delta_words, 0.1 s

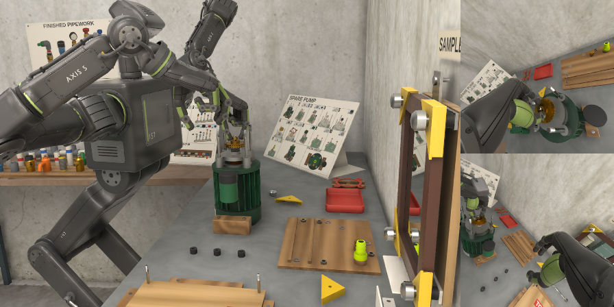R -60 143 826, 10 97 23, 96 -15 23, 43, tips 15 18 124, 24 75 125, 6 76 126, -10 40 66, -22 40 60. L 2 237 1112, 0 100 0, -97 0 -26, 7, tips 15 -31 125, 16 -63 126, 6 -44 74, -10 -40 66, -22 -39 59. Base. Camera 487, -1 25 97, 100 5 0

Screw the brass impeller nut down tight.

R left 1 close 1t500500500i500500500r500500500l500500500 L left 2 down 1 near 1 ccw 27 close 7t500496500i500506500m500500500r500499500l500500499 B500500500
